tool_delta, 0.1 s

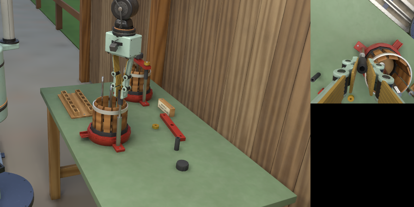R -88 565 1369, 1 100 0, -84 0 55, 20. Base. Camera 832, 4 40 91, 100 -9 0

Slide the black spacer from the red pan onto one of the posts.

R500499535500500500480 B500500500
